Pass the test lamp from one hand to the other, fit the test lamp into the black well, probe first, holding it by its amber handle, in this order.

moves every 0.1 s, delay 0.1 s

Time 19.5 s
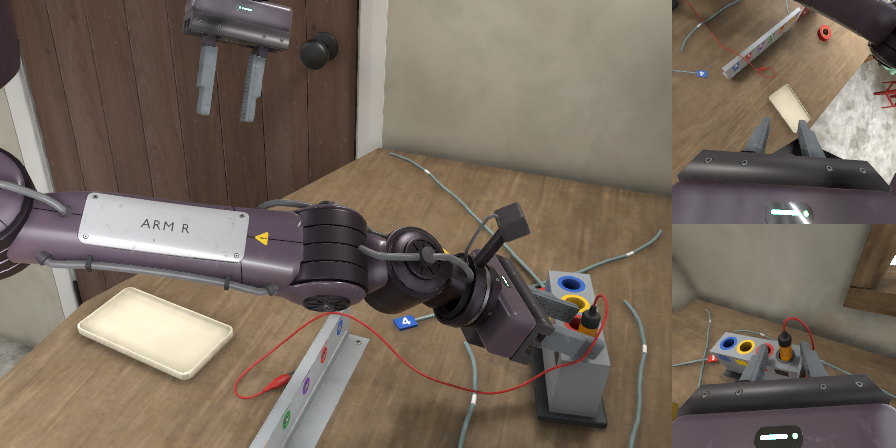C532 R562617384589544514515499401045e422575363 L470581431486588454410470470040e450516534

R465482496500499500500
R470484497
R477487498
R486492500
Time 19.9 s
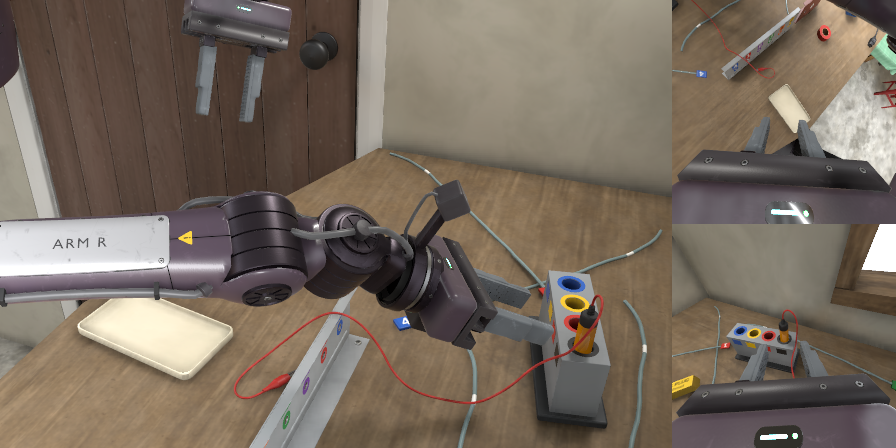C532 R548610382588544514516499401045e411576352 L470581431486588454410470470040e450516534

R494496501
R498499501
hold
hold
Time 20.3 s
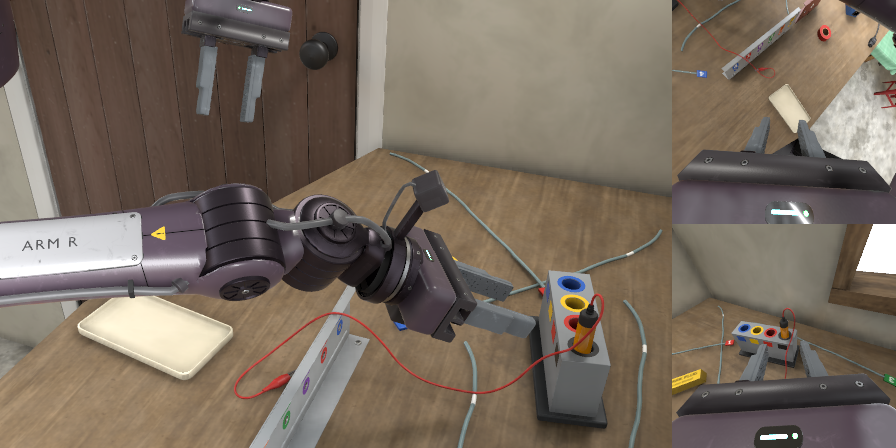C532 R546609382588544514516500401045e410576351 L470581431486588454410470470040e450516534

hold
hold
hold
hold
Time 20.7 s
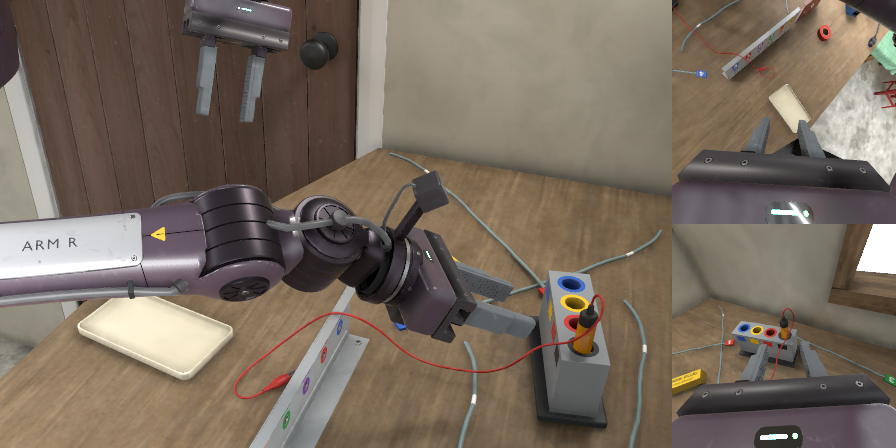C532 R545609382588544514516500401045e410576351 L470581431486588454410470470040e450516534

hold
hold
hold
hold
